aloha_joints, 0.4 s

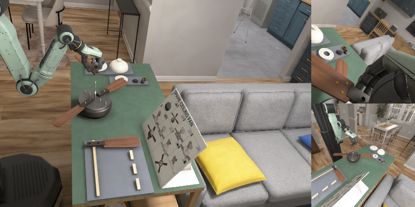R joints 16 9 145 18 -112 -12, 495 -41 262, 10 1 -100, 98 15 10, 20, tips 20 36 149, 32 75 150, 8 75 150, -14 52 67. Torso joints 723. Base. Camera 172 -1248 1014, 43 68 -60, 89 -42 16
[0.286, 0.149, 2.526, 0.312, -1.962, -0.209, 0.17, 0.020, 0.036, 0.149, 0.032, 0.075, 0.150, 0.008, 0.075, 0.150, -0.014, 0.052, 0.067, 0.723, 0.000, 0.000, 0.000]

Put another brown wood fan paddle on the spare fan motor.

[0.303, -0.029, 2.441, 0.458, -1.846, -0.473, 0.04, 0.024, 0.069, 0.135, 0.029, 0.057, 0.144, 0.007, 0.059, 0.143, -0.014, 0.052, 0.067, 0.723, 0.000, 0.000, 0.000]
